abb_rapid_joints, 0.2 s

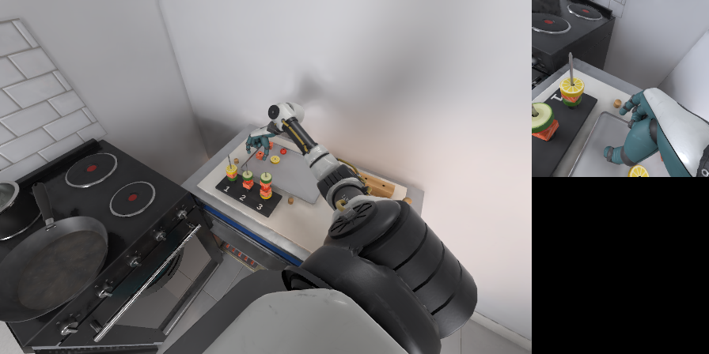R joints 25 42 76 68 -76 -19, 512 -433 112, -8 29 -96, 96 27 0, 39, tips 15 10 125, 15 84 125, 7 44 74, -10 41 64, -22 40 58. Torso joints 451. Base. Head -43 50. Camera 48 -58 688, 47 -43 -77, -68 -73 0
MoveAbsJ [24.7,42.3,76.4,67.9,-76.1,-19.3], vmax, fine, tool0;
g_MoveTo 39.0;
Set_thumb [15.2,9.7,124.6];
Set_index [15.0,83.9,125.5];
Set_middle [6.5,43.6,74.0];
Set_ring [-9.8,41.3,64.5];
Set_little [-21.9,40.4,58.1];
Set_torso [450.9];
Set_base [0.0,0.0,0.0];
Set_head [-42.7,50.4];

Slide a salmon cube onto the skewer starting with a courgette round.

MoveAbsJ [34.4,38.3,59.6,59.0,-71.4,-25.4], vmax, fine, tool0;
g_MoveTo 39.3;
Set_thumb [15.2,9.4,124.6];
Set_index [15.0,84.3,125.5];
Set_middle [6.5,43.7,74.6];
Set_ring [-9.8,40.3,65.4];
Set_little [-21.8,39.9,58.6];
Set_base [0.0,0.1,0.0];
